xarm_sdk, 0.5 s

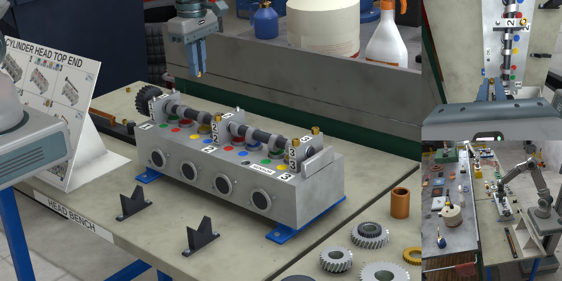R 451 -232 235, 0 0 -100, -100 -8 0, 12. Base. Camera -470 -1262 712, 61 67 -43, 71 -70 -9
arm.set_servo_cartesian([450.9, -231.5, 235.3, 179.7, 0.3, -85.2])
arm.set_gripper_position(94)
base.move(0.0, 0.0, 0.0)

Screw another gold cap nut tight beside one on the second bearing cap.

arm.set_servo_cartesian([438.6, -347.9, 217.3, 179.9, 0.3, -47.4])
arm.set_gripper_position(67)
